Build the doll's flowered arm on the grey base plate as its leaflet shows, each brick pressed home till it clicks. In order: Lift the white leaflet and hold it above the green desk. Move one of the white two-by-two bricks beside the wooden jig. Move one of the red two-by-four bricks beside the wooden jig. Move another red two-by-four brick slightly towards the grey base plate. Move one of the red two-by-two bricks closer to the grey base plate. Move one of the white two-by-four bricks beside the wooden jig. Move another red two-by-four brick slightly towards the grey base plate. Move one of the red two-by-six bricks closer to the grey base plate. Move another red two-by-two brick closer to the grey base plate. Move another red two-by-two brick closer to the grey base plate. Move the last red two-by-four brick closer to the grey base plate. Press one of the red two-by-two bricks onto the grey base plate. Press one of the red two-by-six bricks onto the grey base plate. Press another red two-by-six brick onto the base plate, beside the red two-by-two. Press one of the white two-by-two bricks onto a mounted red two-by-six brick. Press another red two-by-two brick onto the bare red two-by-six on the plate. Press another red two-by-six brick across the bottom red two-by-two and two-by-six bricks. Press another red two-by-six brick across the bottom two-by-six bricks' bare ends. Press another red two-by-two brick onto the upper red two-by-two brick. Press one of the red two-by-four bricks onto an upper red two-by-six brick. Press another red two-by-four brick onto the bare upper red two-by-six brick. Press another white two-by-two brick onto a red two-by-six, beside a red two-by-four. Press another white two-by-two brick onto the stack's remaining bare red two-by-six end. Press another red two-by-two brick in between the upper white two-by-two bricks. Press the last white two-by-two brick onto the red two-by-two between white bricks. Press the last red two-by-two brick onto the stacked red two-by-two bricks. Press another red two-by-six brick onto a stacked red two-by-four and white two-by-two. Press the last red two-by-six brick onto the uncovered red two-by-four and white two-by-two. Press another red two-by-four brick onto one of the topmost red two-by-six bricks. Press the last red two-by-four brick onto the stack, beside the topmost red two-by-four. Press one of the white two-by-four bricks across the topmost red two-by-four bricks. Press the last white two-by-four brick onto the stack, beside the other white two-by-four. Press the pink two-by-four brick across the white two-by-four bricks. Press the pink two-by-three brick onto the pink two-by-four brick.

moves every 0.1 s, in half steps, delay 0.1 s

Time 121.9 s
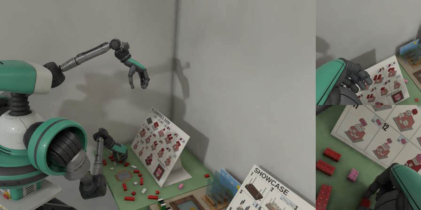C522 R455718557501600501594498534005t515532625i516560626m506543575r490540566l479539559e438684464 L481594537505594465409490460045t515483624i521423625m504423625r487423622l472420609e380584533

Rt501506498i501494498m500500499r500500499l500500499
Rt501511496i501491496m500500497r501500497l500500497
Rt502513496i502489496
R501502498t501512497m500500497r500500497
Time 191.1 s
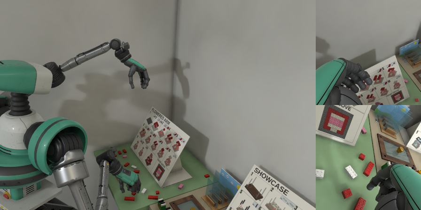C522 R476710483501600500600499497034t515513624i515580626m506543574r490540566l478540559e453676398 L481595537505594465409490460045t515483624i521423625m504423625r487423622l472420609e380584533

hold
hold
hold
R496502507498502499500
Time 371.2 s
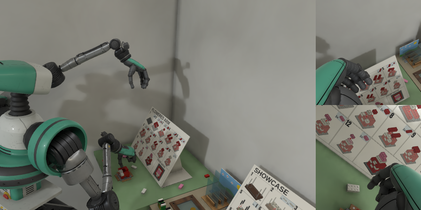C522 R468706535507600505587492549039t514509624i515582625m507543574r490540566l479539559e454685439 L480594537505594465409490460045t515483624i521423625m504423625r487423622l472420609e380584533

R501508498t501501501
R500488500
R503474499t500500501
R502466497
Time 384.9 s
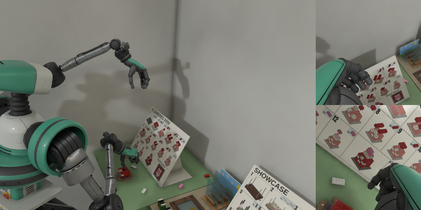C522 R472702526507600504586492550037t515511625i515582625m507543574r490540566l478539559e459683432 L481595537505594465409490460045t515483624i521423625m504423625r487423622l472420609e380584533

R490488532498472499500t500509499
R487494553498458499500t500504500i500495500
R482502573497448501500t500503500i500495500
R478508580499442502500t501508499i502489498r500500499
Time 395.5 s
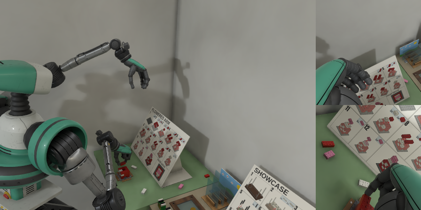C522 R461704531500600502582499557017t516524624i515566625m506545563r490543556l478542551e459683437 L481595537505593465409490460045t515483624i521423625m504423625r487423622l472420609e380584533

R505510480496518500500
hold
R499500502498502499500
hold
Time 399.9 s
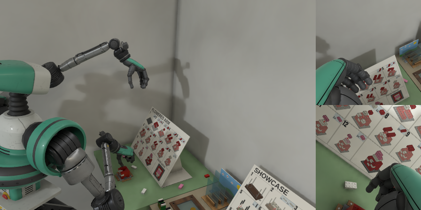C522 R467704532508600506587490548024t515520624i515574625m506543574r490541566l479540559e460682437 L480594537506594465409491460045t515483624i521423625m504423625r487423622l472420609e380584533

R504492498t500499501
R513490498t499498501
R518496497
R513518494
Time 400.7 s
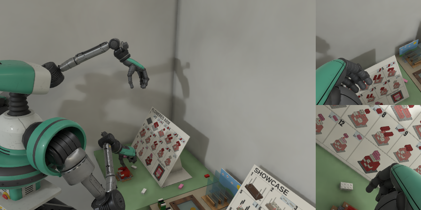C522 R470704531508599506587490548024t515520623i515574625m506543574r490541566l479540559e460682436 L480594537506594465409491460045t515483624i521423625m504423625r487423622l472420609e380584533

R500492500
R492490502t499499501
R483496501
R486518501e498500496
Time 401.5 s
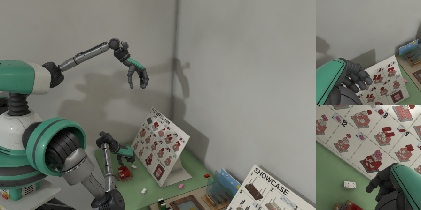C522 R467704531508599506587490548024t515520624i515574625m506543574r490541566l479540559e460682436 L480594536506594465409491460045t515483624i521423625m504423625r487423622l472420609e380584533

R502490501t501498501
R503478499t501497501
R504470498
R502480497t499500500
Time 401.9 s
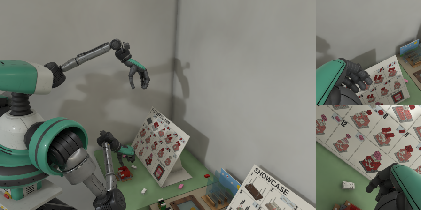C522 R468702531508600505587490548025t515519624i515574625m506543574r490541566l479540559e460682437 L481595538505593465409490460045t515483624i521423625m504423625r487423622l472420609e380584533

hold
Rt500501500
hold
hold
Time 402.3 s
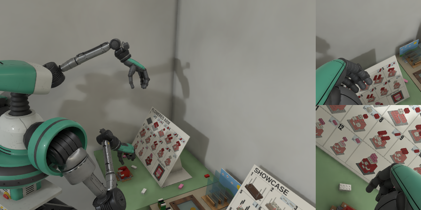C522 R468700531509599505587490548025t515519624i515574625m506543574r490541566l479540559e461682438 L481594537505594465409490460045t515483624i521423625m504423625r487423622l472420609e380584533

Re489506503
Re480510502
hold
hold
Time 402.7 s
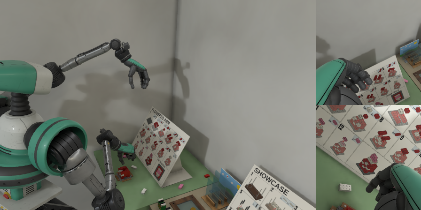C522 R468700531509599505587490548025t515519624i515574625m506543574r490541566l479540559e458683438 L481594537505594465409490460045t515483624i521423625m504423625r487423622l472420609e380584533

hold
R499494513502506501500t500501500
R496490530505510503500t500507499i500494499r500500499
R490498555510516506500t500502500i500498500
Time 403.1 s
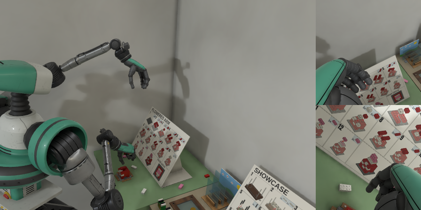C522 R468699533508599506589490545024t515520624i515574625m506543574r490541566l479540559e457684442 L481595537505594465409490460045t515483624i521423625m504423625r487423622l472420609e380584533

R486510578515522509500t500507499i500493499m500500499
R484520596519528511500t500498500i500502500m500500501
R482526604521530512500m500500501e473486584
R482528608521530512500e477476584
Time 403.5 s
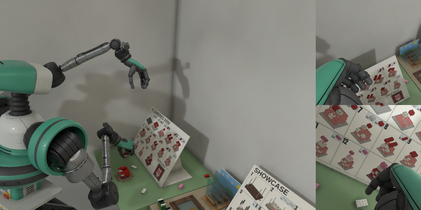C522 R465702550503599516596492528018t515524624i515571625m506543574r490541566l479540559e450683458 L481595537505594465409490460045t515483624i521423625m504423625r487423622l472420609e380584533

R484528605521530512500e468474584
R482528592519526511500e475470573
R485528575516522508500e483470560
R492524551513518506500e485480540
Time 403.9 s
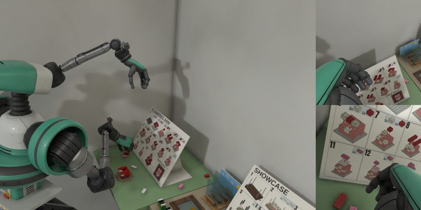C522 R462708572500596529600498508022t515521624i515573625m506543575r490541566l479540559e444677473 L481595538505594465409490460045t515483624i521423625m504423625r487423622l472420609e380583533

R494522529509512505500
R498514511505506503500
R501504503
hold
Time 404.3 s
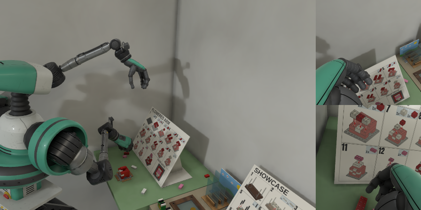C522 R461712577500594534600500500022t515521624i515573625m506543575r490541566l479540559e442676476 L481595538505593465409490460045t515483624i521423625m504423625r487423622l472420609e380584533

hold
R503504502
R508508507502498501500
R506512506
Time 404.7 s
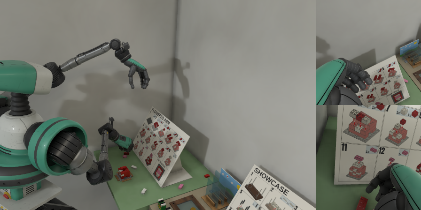C522 R462712578499594534600500501022t515521624i515573625m506543575r490541566l479540559e443676477 L481595537505594465409490460045t515483624i521423625m504423625r487423622l472420609e380584533

R502518501
R500522500
R500522500
R498518499
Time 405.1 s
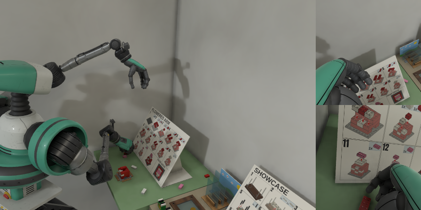C522 R462717578499594534600500501022t515521624i515573625m506543575r490541566l479540559e442676476 L481595537505594465409490460045t515483624i521423625m504423625r487423622l472420609e380584533

R498510499
hold
hold
R500504500t500504500i500497500
hold
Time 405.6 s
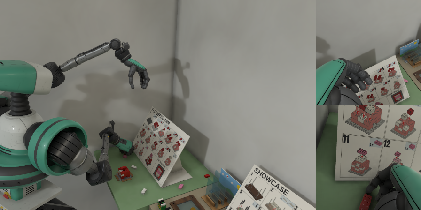C522 R462718578500594535600500501021t515522624i516573625m506543575r490541566l479540559e442676476 L481594537505594465409490460045t515483624i521423625m504423625r487423622l472420609e380584533

R501504498t500504500
Rt499503500i499497500
R500504500t499503500i499497500
Ri499497500
Rt500504500i500496500
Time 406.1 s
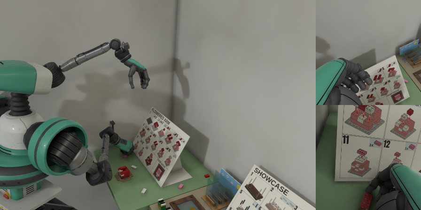C522 R462718578500594535600500501016t515527624i515571625m506543575r490541566l479540559e442676476 L481595537505594465409490460045t515483624i521423625m504423625r487423622l472420609e380584533

Rt500502500i500497500m500500499
Rt501506499i501493499m500500497r500500498l500500499
Rt501510497i501489497r500500497l500500497
R498502499m500500497r500500497
R498488499t500511497i501488497m500500497r500500497l501501498
R499472495500502500500i501489498m500500497r500500497l501501498
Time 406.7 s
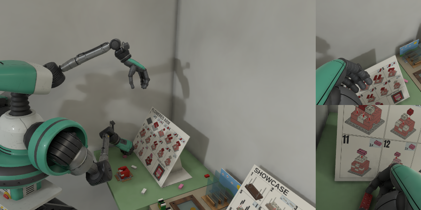C522 R462717578499594534600500501014t515528624i515570625m506543570r490541562l479540556e442676476 L481595538505593465409490460045t515483624i521423625m504423625r487423622l472420609e380584533

R495462469500504500500t500507499i501493499m500500497l501501498
R489466440500506500500t501504500i501496500m500500497r500500497l500500498
R487488429500508500500t501505499i501495499m500500497r500501498l500500498e509528447
R488514434t501507499i501493499m500501498
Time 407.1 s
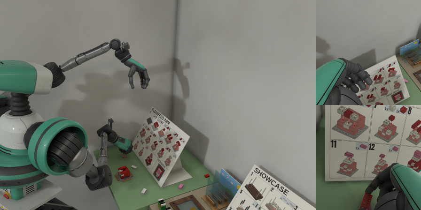C522 R460711568501594535600500497015t515527624i515570625m506543567r490541559l479541553e443681469 L481594537505593465409490460045t515483624i521423625m504423625r487423622l472420609e380584533

R492528455498504499500t501508498i501492498m500501498r500501499
R496532476497504501500t501509498i501491498m500501498r499501498l500501499
R498524492499504502500t501508498i501492499
R499516497t500505499i500496500
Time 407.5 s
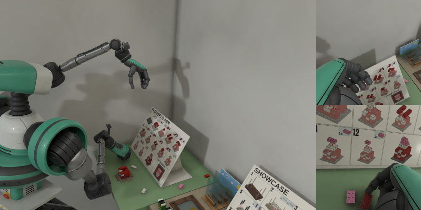C522 R459717562502594534600500494015t515527624i516570625m506545564r490542557l478542552e443683463 L481595538505593465409490460045t515483624i521423625m504423625r487423622l472420609e380584533

R500508500i500496499m500500501r500500501l500499501
Ri500495499m500500502
Rt501506499i501494499
Rt501507498i501493498
Rt501506499i501494499m500500499
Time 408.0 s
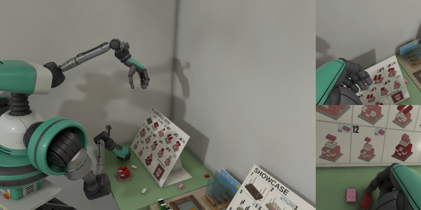C522 R459718562502594535600500494015t515527624i516570625m506545566r490542558l478541553e443683463 L481595537505594465409490460045t515483624i521423625m504423625r487423622l472420609e380584533

Rt500502500i500498500
Rt500499500i500501500m500500499
Rt500499500i500502500m500500501
Rt500498500i500503500m500500501
Rt500497500i500503500
Rt500497500i500504500
Rt499497500
Rt499497500
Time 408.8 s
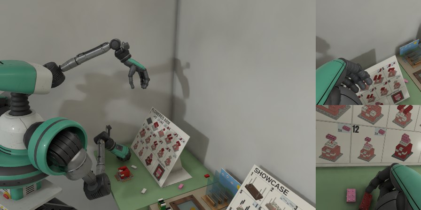C522 R459718562502594535600500494021t515523624i516574625m506545566r490542558l478541553e443683463 L481595537505594465409490460045t515483624i521423625m504423625r487423622l472420609e380584533

Ri499503501
R501498498
R501490498498500499500
R500480500494500499500t500501500
R500476504479500499500t500499500i500498500m500499503r500500502l500500502
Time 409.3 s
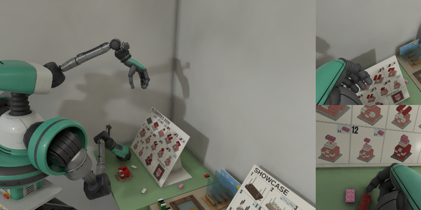C522 R459716562502595533600500494024t515522624i515576626m506545566r490542558l478541553e443683464 L481595537505593465409490460045t515483624i521423625m504423625r487423622l472420609e380584533

R500478507464500502500i500497500m500499505r500499505l500500503
R497482510457500502500m500500506l500500503e502454574
R497484510457498502500m500500505r500499504e511446572
R499490506471500501500m500500502r500499503l500500502e509462547
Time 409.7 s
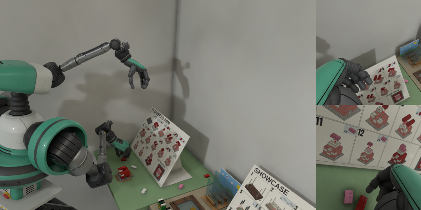C522 R459712562501600505600499494023t515521624i515574626m506544572r490541563l478540556e443674477 L481594538505594465409490460045t515483624i521423625m504423625r487423622l472420609e380583533

R500496500488500500500m500500502r500500502
Rr500500502
Rl501500501
R500500500
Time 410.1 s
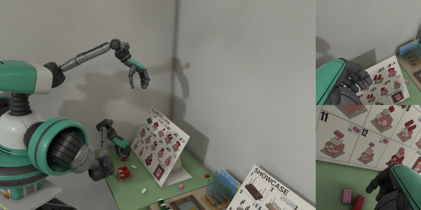C522 R459712562501600500600499494023t515521624i515574626m507544574r490540566l478540558e444673480 L481594537505594465409490460045t515483624i521423625m504423625r487423622l472420609e380584533

R503510502l501499501
R506520501502502501500e507498500
R504526500e510496499
R502524501l500499501e508498498
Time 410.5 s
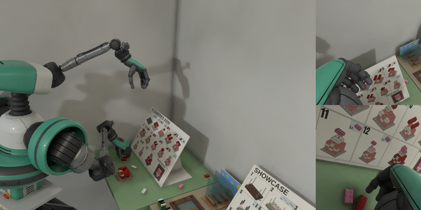C522 R460715563501600500600499493023t515521624i515573626m507544574r490540566l479540559e445672480 L481595537505593465409490460045t515483624i521423625m504423625r487423622l472420609e380584533

R500516500e504500500
R500510500
hold
Ri500500499
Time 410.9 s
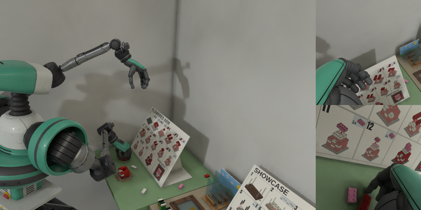C522 R460717563501600501600499493023t515521624i515573626m507544574r490540566l478539560e445672480 L481594537505594465409490460045t515483624i521423625m504423625r487423622l472420609e380584533

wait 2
R500502500t500503500i500498500
Rt500505500i500496501
hold
R499502502t500505500i500495500
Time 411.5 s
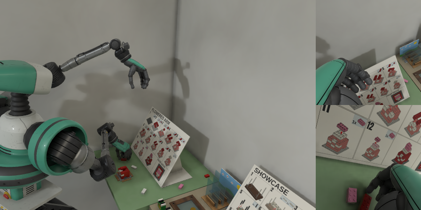C522 R460717563501600501600499493019t515524624i515572626m507544574r490540566l478539560e445672480 L481594537505594465409490460045t515483624i521423625m504423625r487423622l472420609e380584533

Rt500504500i500493500
Rt501504500i501492500
Ri501494499
R498504499t501507498i502490497m500500498r500500498l501501498
